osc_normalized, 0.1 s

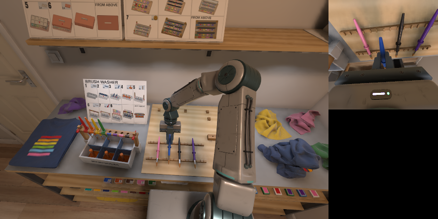R 435 143 98, -40 0 -92, -2 -100 1, 11. Base. Camera 4 154 802, 69 3 -72, 5 -100 0

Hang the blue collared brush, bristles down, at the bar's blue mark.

[-0.041, 0.071, 0.052, 0.003, -0.105, -0.002, 1.00, 0.000, 0.000, 0.000]
